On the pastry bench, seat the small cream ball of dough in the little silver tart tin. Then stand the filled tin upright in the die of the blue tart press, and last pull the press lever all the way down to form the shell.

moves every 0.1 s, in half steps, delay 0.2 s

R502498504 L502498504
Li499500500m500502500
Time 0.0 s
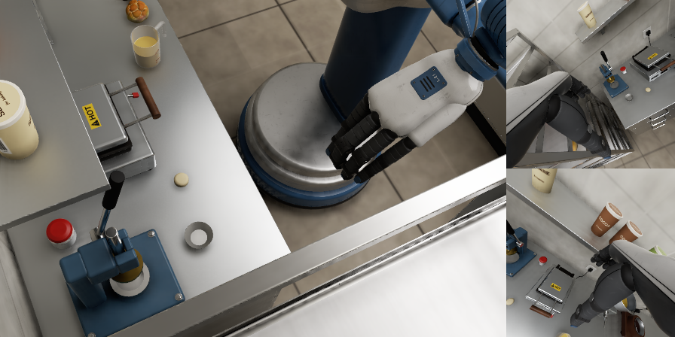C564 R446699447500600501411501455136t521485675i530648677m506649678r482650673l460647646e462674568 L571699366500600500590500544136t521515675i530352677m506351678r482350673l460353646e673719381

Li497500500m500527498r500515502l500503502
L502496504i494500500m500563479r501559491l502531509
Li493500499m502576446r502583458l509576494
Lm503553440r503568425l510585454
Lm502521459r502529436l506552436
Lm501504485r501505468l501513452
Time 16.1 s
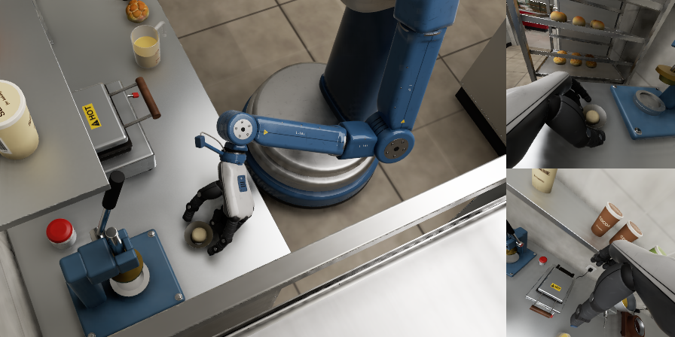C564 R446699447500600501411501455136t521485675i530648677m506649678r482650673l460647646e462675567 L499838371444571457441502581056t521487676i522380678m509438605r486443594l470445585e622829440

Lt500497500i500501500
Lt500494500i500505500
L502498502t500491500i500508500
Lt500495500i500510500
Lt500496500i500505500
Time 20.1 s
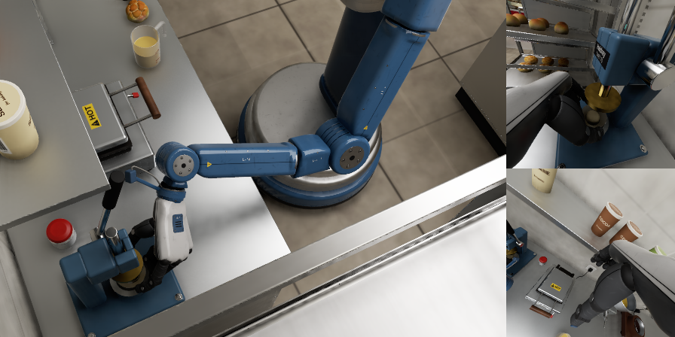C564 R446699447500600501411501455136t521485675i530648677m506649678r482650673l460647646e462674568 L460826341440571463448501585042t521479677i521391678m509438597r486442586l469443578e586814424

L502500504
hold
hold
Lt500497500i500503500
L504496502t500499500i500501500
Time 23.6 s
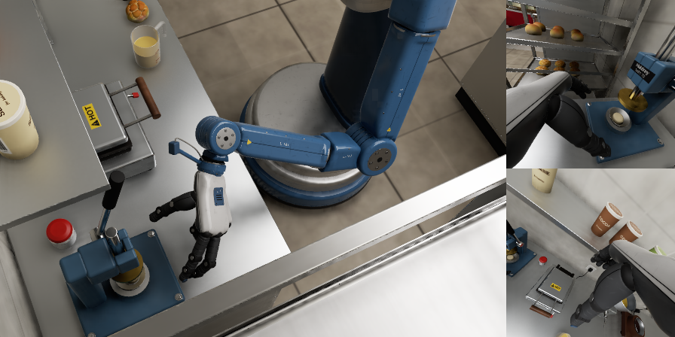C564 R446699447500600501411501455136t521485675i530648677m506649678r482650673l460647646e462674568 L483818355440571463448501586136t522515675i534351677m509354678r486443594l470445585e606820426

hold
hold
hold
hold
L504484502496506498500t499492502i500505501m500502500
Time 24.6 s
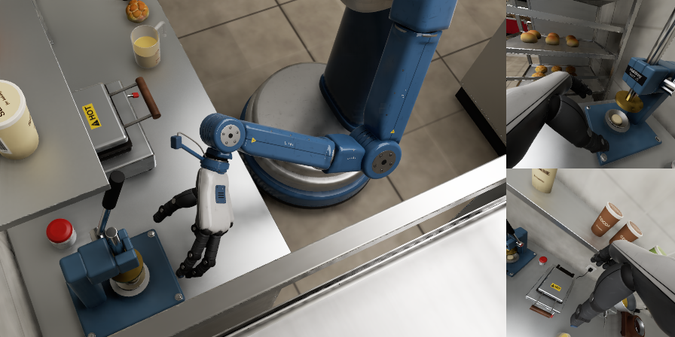C564 R446699447500600501411501455136t521485675i530648677m506649678r482650673l460647646e462674568 L484810355440572464457510590120t522502677i534362678m509358678r486443594l470445585e610817420

L512428501485530487500t500490500i500510500m500510500e537460447
L512426501485530489500t500490500i500510500m500510500e537456445
L512426501483530488500t500490500i500510500m500510500e537452445
L512426501483530486500t500491500i500510500m500511500e535448447
L512426501483530486500t500491500i500511500m500511500e535444449
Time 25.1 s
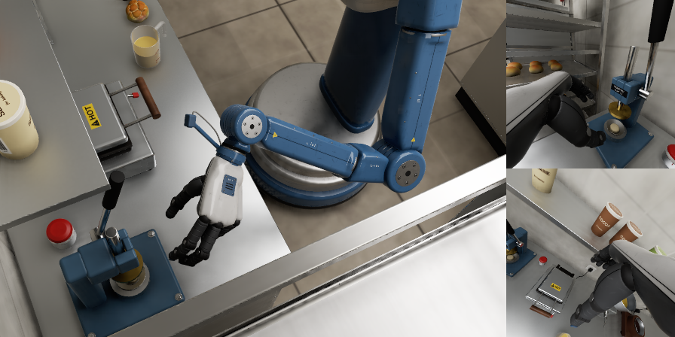C564 R446699447500600501411501455136t521485675i530648677m506649678r482650673l460647646e462675568 L487790355441574468488530594084t522484677i534381678m509377678r486443594l470445585e621805405

L512424501483530488500t500492500i500511500m500511500e537440449
L510424501483530488500t500492500i500505500m500510500e537438451
L510426501485530489500t500498500i500505500m500505500e535434453
L512426501485528489500t500498500i500504500m500505500e536430455
L512424501483530486500i500503500m500501500r500500499l501500499
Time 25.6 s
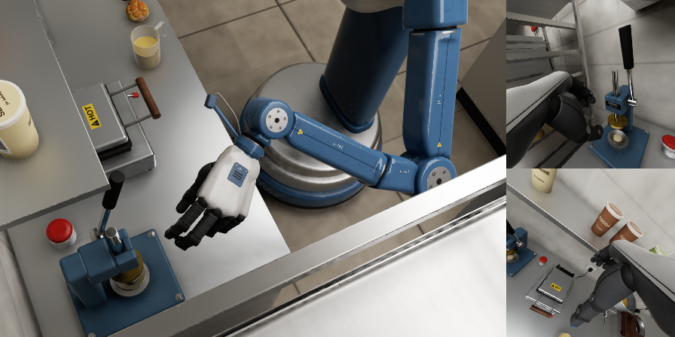C564 R446699447500600501411501455136t521485675i530648677m506649678r482650673l460647646e462675568 L489773355443577471515544589058t522472677i534393678m509393678r486443594l470445585e631789391

L512424503483530486500t500495499i500503499m500503499r500500496l501499497
L510426501483530488500t500498500i500500499m500502500r499500500l501500500
L504428498485530489500t500497500i500501500r499500500l500499500
L493428491485530489500t500501500i500499500r500500502l500500502
L473434483485530489500i500499501
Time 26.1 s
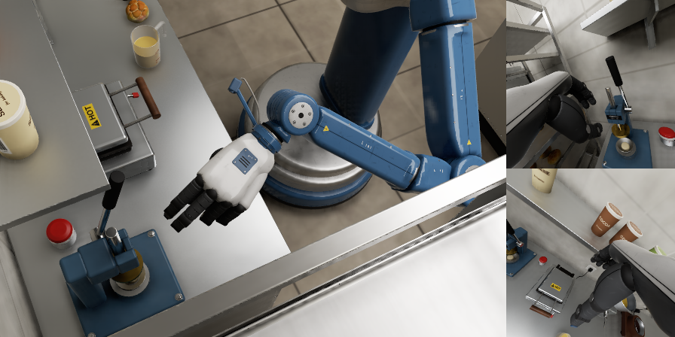C564 R446699447500600501411501455136t521485675i530648677m506649678r482650673l460647646e461675568 L491753355446580474546553571051t522469677i534398677m509397678r485443593l470444584e640768381

L454438476483528488500
L433444468485528491500e412506492
L419450466485528491500e379538505
L415460482487524493500e379528507
L421466505488518495500
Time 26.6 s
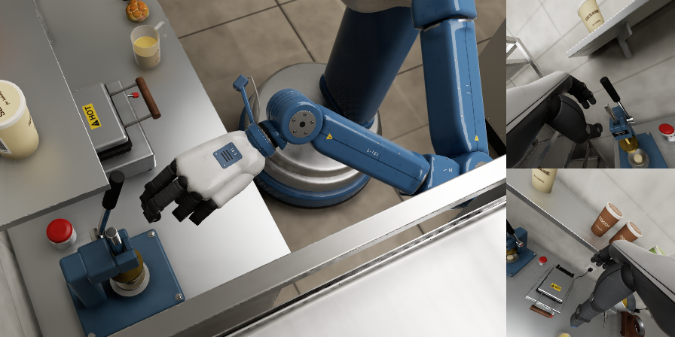C564 R446699447500600501411500455136t521485675i530648677m506649678r482650673l460647646e461674568 L480739349450583476568554550052t522470676i534396678m509397678r486443594l470444585e624762377

L441478531492510499500
R505494507 L461488549496504502500
L477496548
L485496535
L492500517500500502500
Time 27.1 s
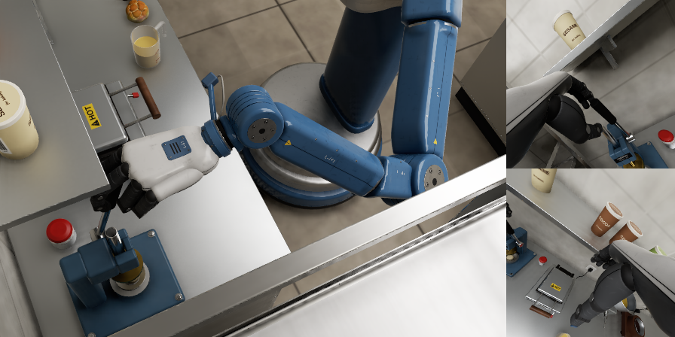C564 R446699447500600501411501455136t521485675i530648677m506649678r482650673l460647646e462674568 L464734353452584476576554537052t522470676i534396678m509397678r486443594l470444585e607763378

R500500502
hold
hold
hold
hold
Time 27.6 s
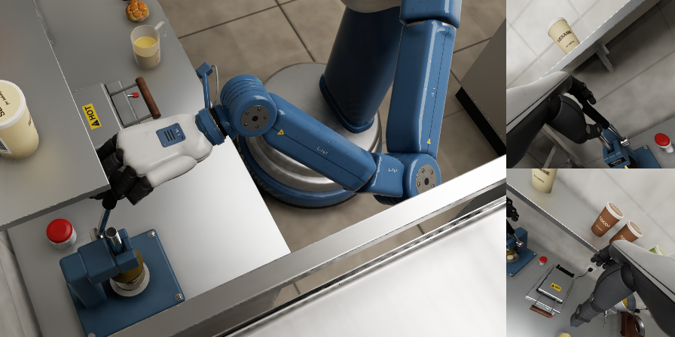C564 R446699447500600501411501455136t521485675i530648677m506649678r482650673l460647646e462674568 L462734356451584476575555537052t522470676i534396678m509397678r486443594l470444585e606764378

L501494506
hold
hold
hold
L502498504t500497500i500505500m500503500
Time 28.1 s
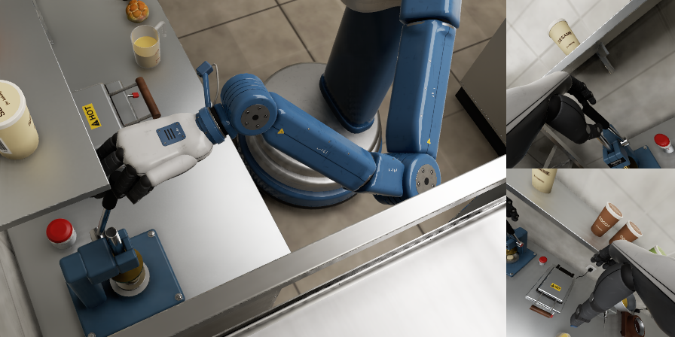C564 R446699447500600501411501455136t521485675i530648677m506649678r482650673l460647646e462674568 L462734356451584476575555537052t522470676i534396678m509397678r486443594l470444585e606764378

Lt500495500i500506500m500505500
Li500506500
Lt500496500i500506500m500505500
Lt500497500i500506500m500505500
Lt500496500i500507499m500505500
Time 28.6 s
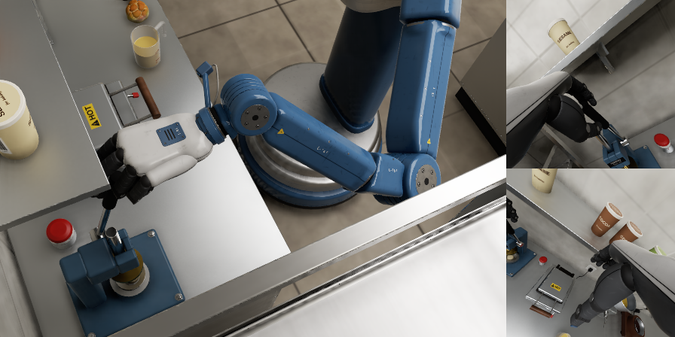C564 R446699447500600501411501455136t521485675i530648677m506649678r482650673l460647646e462674568 L462734357451584476575555537040t522465676i534404678m508403678r486443594l470444585e606764378

Lt499496500i500507500m500505500
Lt499496500i500506500m500505500
Lt500496500i500505500m500505500
Lt500496500i500506500m500505500
Lt500496500i500501500m500505500
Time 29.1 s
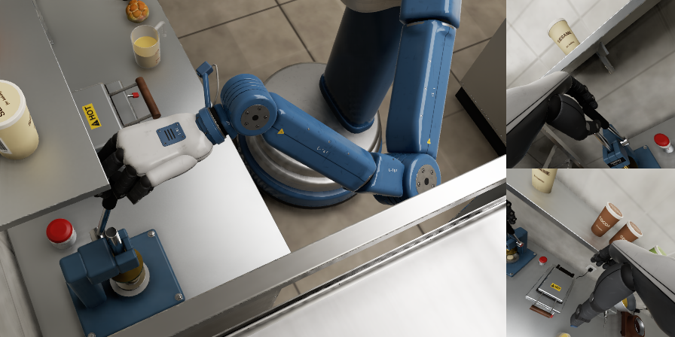C564 R446699447500600501411501455136t521485675i530648677m506649678r482650673l460647646e462674568 L462734357451584476575555537025t521459677i534414678m508411678r486443594l470444585e606764378

Lt500495500m500505500
Lt500495499i499505499m500502499
Lt501484495i498511497m500507496r500499497l500500497
Lt503473490i497516494m500513493r500500496l501500496
Lt503472490m499513494r500500496l501499496
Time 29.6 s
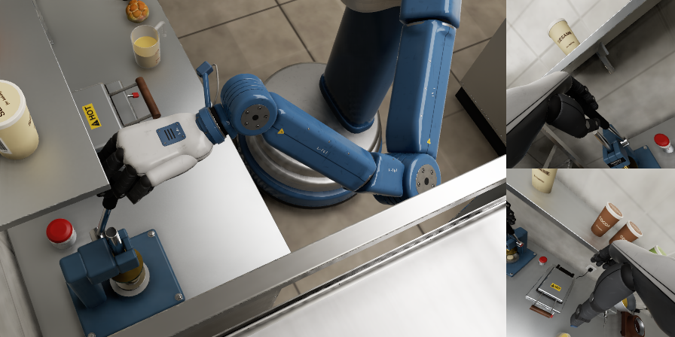C564 R446699447500600501411501455136t521485675i530648677m506649678r482650673l460647646e462674568 L462734357451584476575555537018t521455676i534417678m509415678r486443593l470444584e606764378

L504498504500500502500t502475492i498513496m499512495r500500496l501499496
L519504512497500506500t502476492i498513496r500500496l501499496
L536512519493500511500r500499496
L548520525493500515500t503472490i497514494m500513494r500499496l500499497e580516501
L552526527493500515500t503469488i496516494m500515493r500499496l500499497e588514504
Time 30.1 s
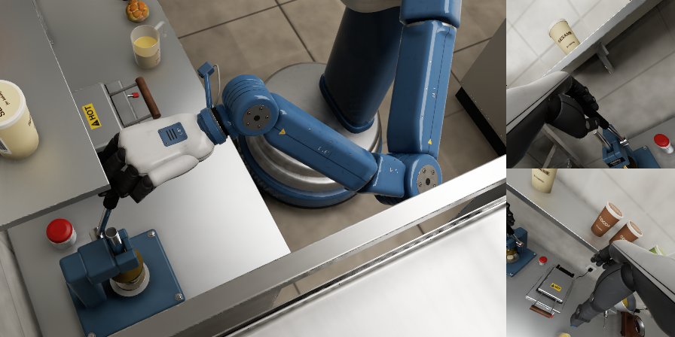C564 R446699447500600501411501455136t521485675i530648677m506649678r482650673l460647646e461674568 L464735358449582475574557537016t521454676i534418678m508415677r486443587l470443578e612766379

L552528527493500515500t504465486i496517493m499516492r499499496l500499497
L548532525493500515500m499516493r499499497l500499497
L544534524493500513500t504467487i497516494m499514494r499499497
L542534524493500511500t503474491i497512496m500511496r500498498l500499498
L540538522493500511500t503468488i497514495m500513495
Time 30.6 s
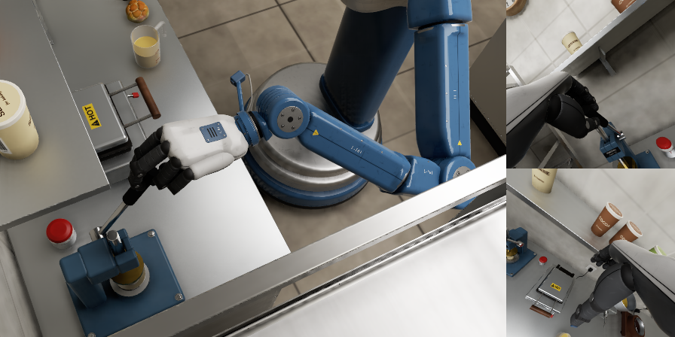C564 R446699447500600501411501455136t521485675i530648677m506649678r482650673l460647646e461674568 L476743364436570469563571531015t521454676i534419677m508416676r486441581l469441573e635774383

L540542522493500513500t503472490i497512496m500510496r500498499
L538548522493500513500t503471489
L538552522493500513500t503467488i497514495m500512495
L538564522492498517500t503464485i497516493m500514494
L538574522490498519500
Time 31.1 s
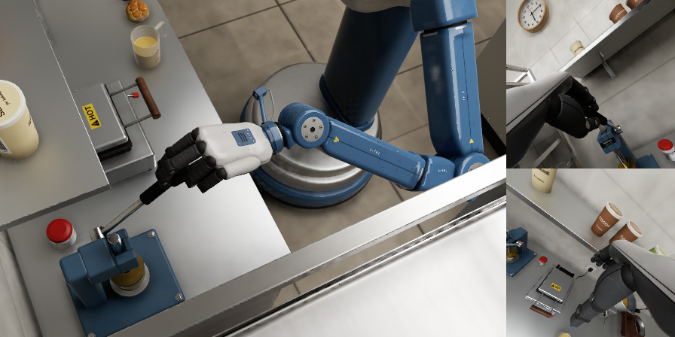C564 R446699447500600501411501455136t521485675i530648677m506649678r482650673l460647646e461674568 L486754369426557464552582525015t522455676i534420678m508417676r486439579l469441572e650792398

L532580519490500519500
L527578517492500517500i496515494
L521576514493500515500
L513570509495500514500
L509566507495500512500
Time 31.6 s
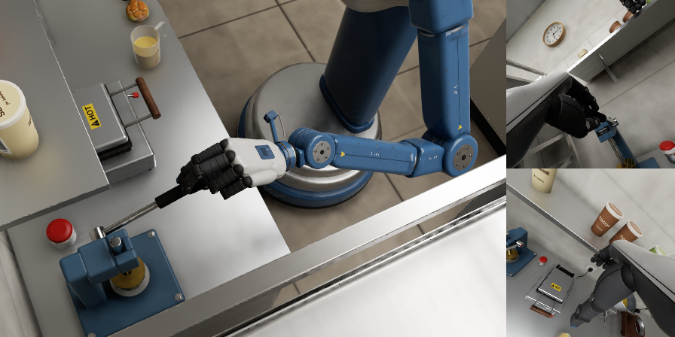C564 R446699447500600501411501455136t521485675i530648677m506649678r482650673l460647646e462674568 L494772372417537459534593516015t523455677i534421677m509416676r486439579l469441572e654820434

L506562505497500510500
L500570502499500506500t502468487i495521492m499519492
L496566500500500504500
L492556499500502502500
L490552499502502498500
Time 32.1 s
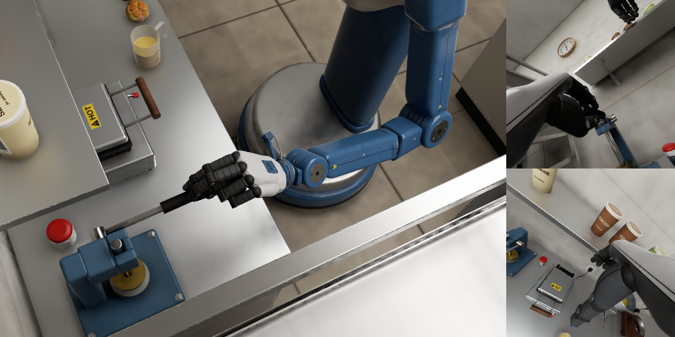C564 R446699447500600501411501455136t521485675i530648677m506649678r482650673l460647646e462675567 L497786373412519456518598508016t523449675i535414679m509410678r486439579l469441572e646831457

L490544497
R500498502 L488540497505500492500
L488534497
L488536497
hold
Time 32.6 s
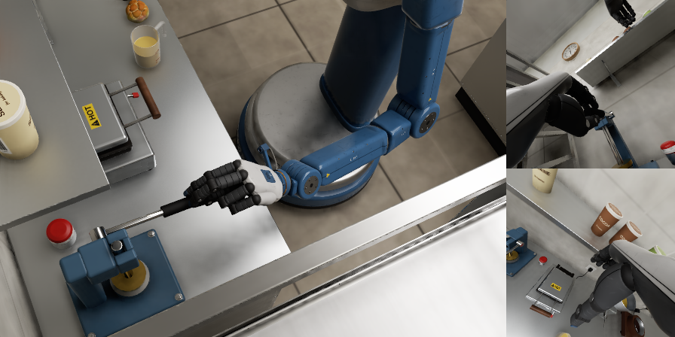C564 R446698447500600501411500455136t521485675i530648677m506649678r482650673l460647646e462675567 L496792373412515456513599506016t524449675i535413679m509408679r486439579l469441572e642833463

hold
hold
hold
L490512499
L492488499507500485500
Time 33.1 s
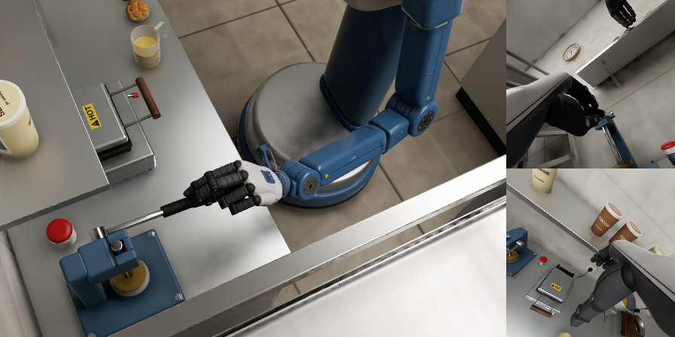C564 R446699447500600501411500455136t521485675i530648677m506649678r482650673l460647646e462675567 L496792373411514456513599506016t524447675i535412679m509407679r486439579l469441572e642834463

L492456499512502479500
L494426497515502473500
L490408495513500471500t503465485i496518493m499518493
L483406492513500471500e525424344
L473406487513500471500e492424349
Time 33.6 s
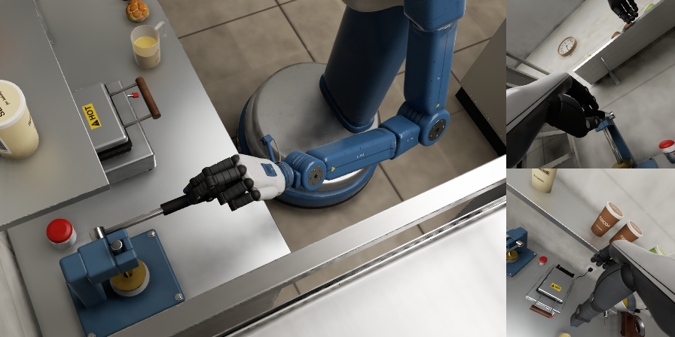C564 R446699447500600501411501455136t521485675i530648677m506649678r482650673l460647646e462675567 L496781373414528457525596513016t523452676i535417678m509412678r486439579l469441572e652825443

R498500504 L465404485515502471500e468414348
L459410482513502471500t502469487i495521492m499519491e454404351
L456420480510502475500e446400364
L454430480510500477500t503472489e441402384
L454440478510500479500
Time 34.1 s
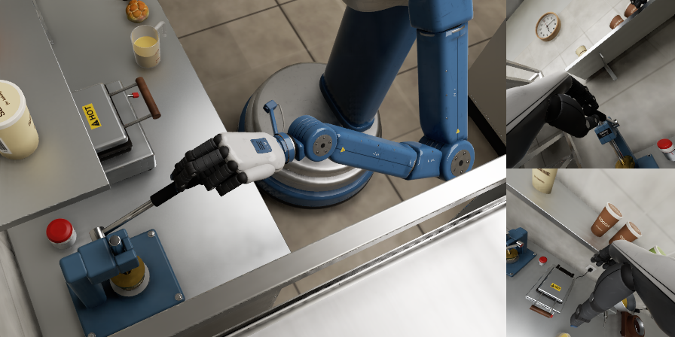C564 R446699447500600501411500455136t521485675i530648677m506649678r482650673l460647646e462675567 L488756370425556463550583525013t523448674i535415679m508411679r486439579l469441572e646802406

L454446478510500483500
R502500502 L454452478507500485500e418452452
L452454475507500485500e396482478
L448458475507500485500i495523491m500522490e378498495
L446460475507500485500e378494499
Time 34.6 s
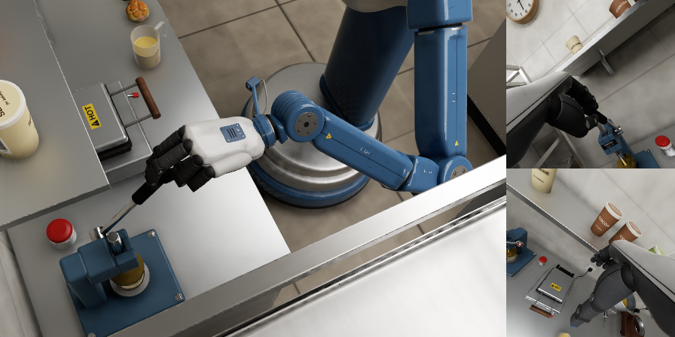C564 R446699447500600501411501455136t521485675i530648677m506649678r482650673l460647646e462675567 L478743364438572469564569532013t523446673i535414679m508410679r486439579l469441572e626785388

L446466475507500487500e394476492
L450472477505500488500t502476491i495524491m499523489e419466488
L461480482503500492500
L473488487502500496500
L486494495
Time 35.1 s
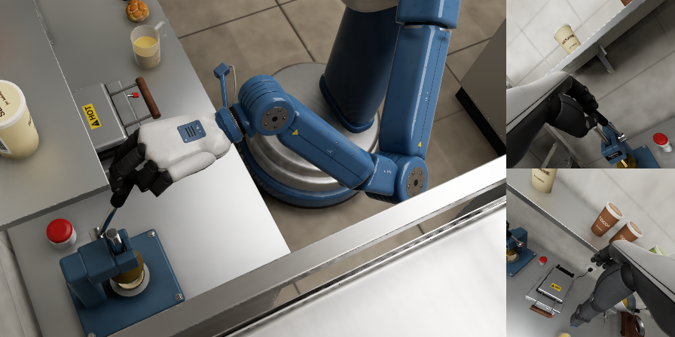C564 R446699447500600501411501455136t521485675i530648677m506649678r482650673l460647646e462674567 L466736359449582475574557536012t522445672i534413680m508409680r486439579l469441572e601776385

L496498500498500504500t503478492i496526490m500524487
hold
hold
R500498504 L498500500t501487496i496515495m501515493
Lt500498499i498502499m500502499
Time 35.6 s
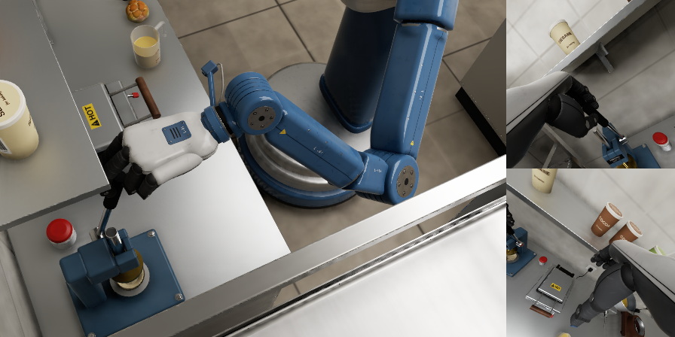C564 R446699447500600501411501455136t521485675i530648677m506649678r482650673l460647646e462674568 L464735358451583475575555537011t523445672i536414679m507410680r486439579l469441572e599775385

Lt499500500i499499500m500499500
Lt500501500i499499500
Li499500500m500500499
L502496500t500502500i499500499
L503494486500500498500t499505500i499497499m500497499
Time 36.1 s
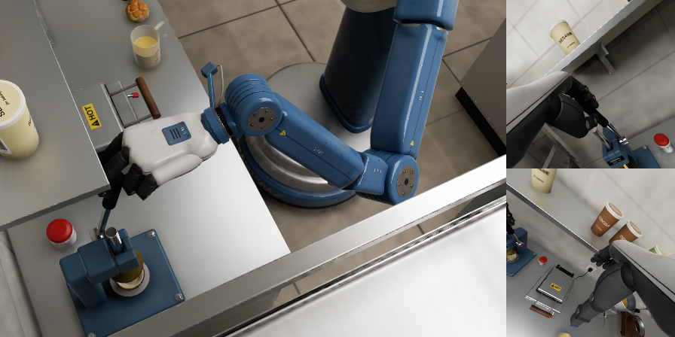C564 R446699447500600501411501455136t521485675i530648677m506649678r482650673l460647646e462674568 L464735357450583475574556537016t523446672i536411680m507407681r486439579l469441572e600776385

L509490471t498515503i499492499m500494499r500501502l500501502
L525488450500500498500t498523504i499488498m501492499r500503509l501503507
L541490444t499521503i498487498m501492499r500502507l501502505
L567496466t500515501i499491499m501492499r500501504l501502508
L586502500t500506500m501495499r500502505
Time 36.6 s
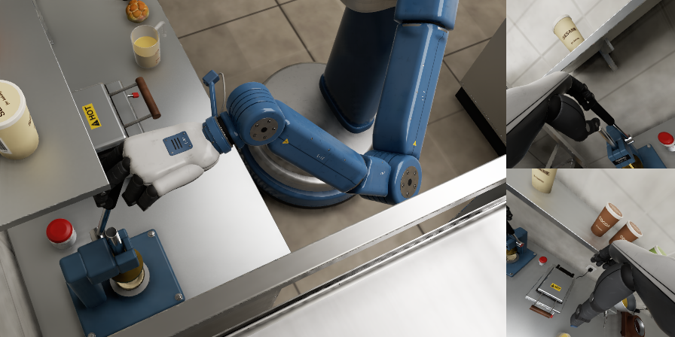C564 R446699447500600501411501455136t521485675i530648677m506649678r482650673l460647646e462674568 L467734349451583475575555537045t521465676i535399678m508400679r486442585l469443576e604773382

L592504525500500500500i500500501l501501506
L585506536t500499501r500501504l501500503
R500498504 L571506535r500500503
R500500502 L556506527r500499502
L542506520t500499500r500499502
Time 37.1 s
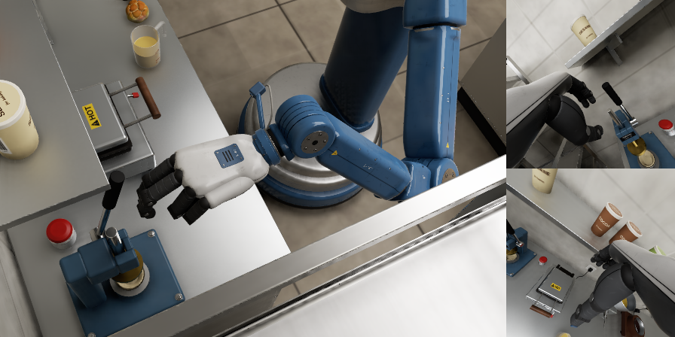C564 R446698447500600501411501455136t521485675i530648677m506649678r482650673l460647646e461675568 L489735350449583475574556536060t521474677i534394678m509393678r486444592l470444584e627775383

L531504515
R502498504 L515500511
hold
hold
hold
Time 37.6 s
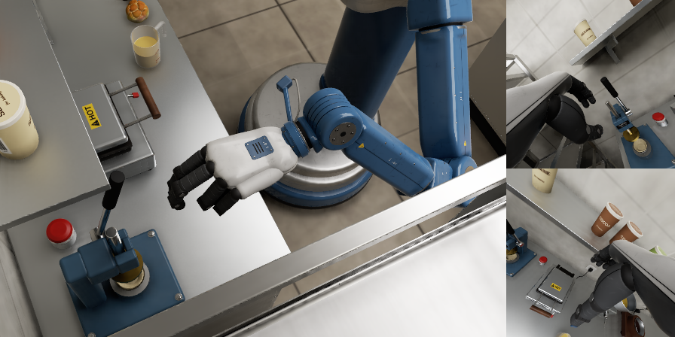C564 R446699447500600501411501455136t521485675i530648677m506649678r482650673l460647646e461675568 L497737354450583475575556537058t521473677i534394678m509393678r486443594l470444584e634776384

hold
L504498502
hold
L502496504
hold
